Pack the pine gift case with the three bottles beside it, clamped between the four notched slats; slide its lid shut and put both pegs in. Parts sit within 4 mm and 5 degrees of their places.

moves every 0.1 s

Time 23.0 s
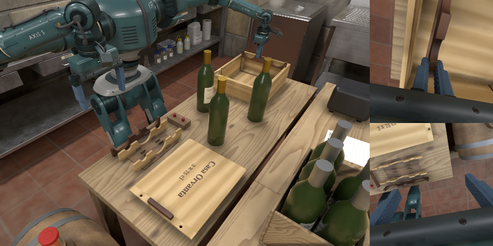C539 R443594393500600500436500423110e373566397 L602653588500600499439499421011e533577610

L500528500
L500529500
L500529500
L500529501
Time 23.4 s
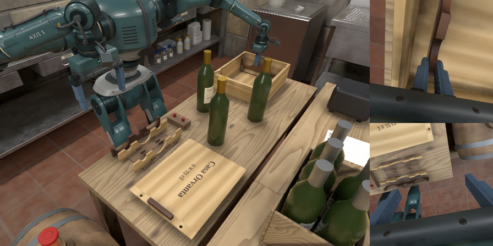C539 R443594393500600500436500423110e373566397 L602666588500600499439499421011e536578606

L500524501
L499519500
L500513500
L500508500
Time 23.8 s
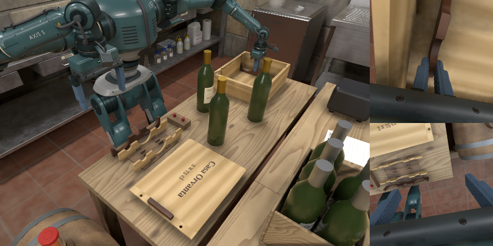C539 R443594393500600500436500423110e373566397 L602674588500600499439500421011e539580603

L500504500
hold
hold
L500500500
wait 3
L500500500500500500515
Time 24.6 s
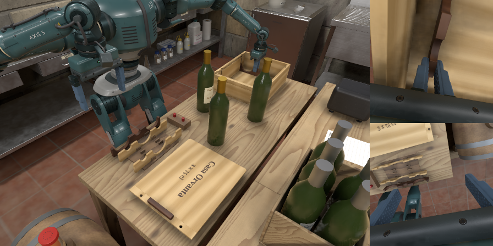C539 R443594393500600500436500423110e373566397 L602674588500600499439500421011e539581603

hold
hold
hold
hold
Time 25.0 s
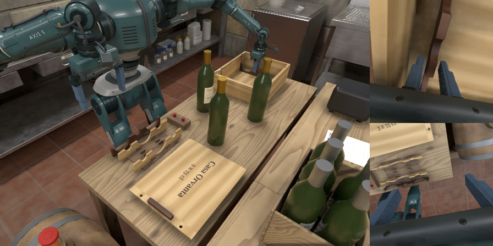C539 R443594393500600500436500423110e373566397 L602674588500600499439500421026e539581603

L500493500
L500482500
L500471500
L500463500
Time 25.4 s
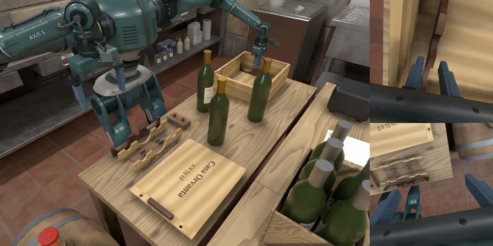C539 R443594393500600500436500423110e373566397 L602665588501600499439500421026e537579606

L500456499
L500450498500501500506
L498448491500503500500
L494450481501505500500
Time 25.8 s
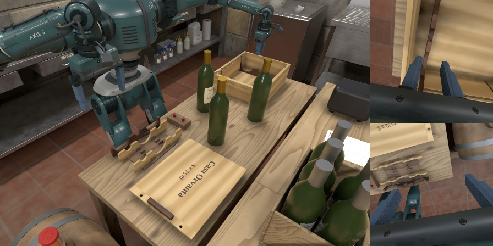C539 R443594393500600500436500423110e373566397 L601643585501600499437500422032e531577611

L490455468501507500500
L487460459500510501500
L486462453500512501500
L486462451500512501500
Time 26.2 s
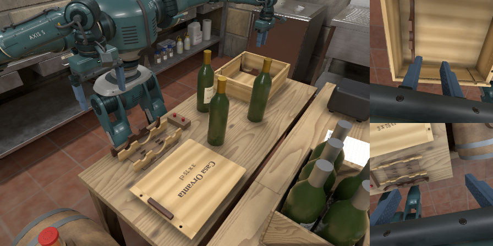C539 R443594393500600500436500423110e373566397 L596626567501600500426500433032e532576610

L485463451500512500500
L485464453500511500500e514486482
L483465453500512501500
L480467451500512501500
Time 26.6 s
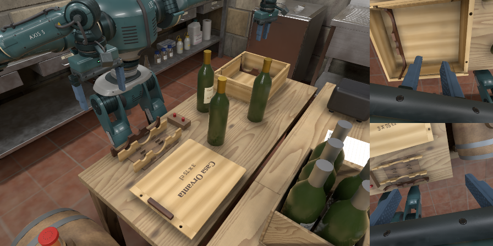C539 R443594393500600500436500423110e373566397 L588610547501600500415500447032e538570603

L475473450500512500500
L471478450500513500500
L466485452500513501500
L461491453499512501500e510486478
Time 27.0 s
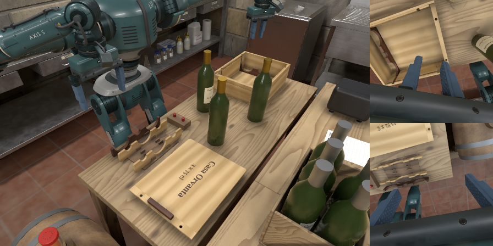C539 R443594393500600500436500423110e373566397 L575602526500600500407500464032e544565593

L458496454499512500500e509486477
L457498456500512500500e509487475
L457500456500511501500
L457500455500511501500
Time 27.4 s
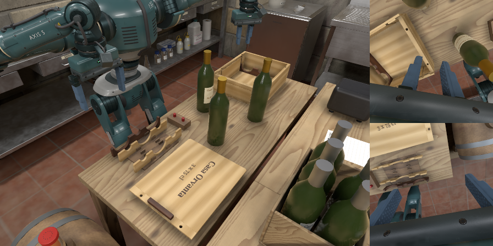C539 R443594393500600500436500423110e373566397 L556601506501600500402501480032e548559582

L456501455499512501500
L456501456499512500500
L457500456499511500500e503484454
L456500456500512501500
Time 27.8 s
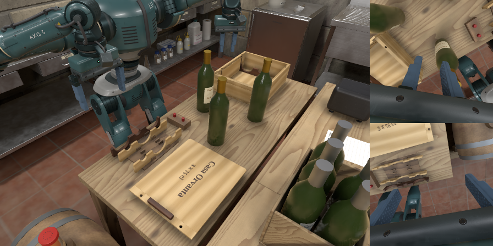C539 R443594393500600500436500423110e373566397 L537601487501600500400501498032e551554563

L455503456500512501500
L455508458500512500500
L455515463499512500500
L454522467499513500500
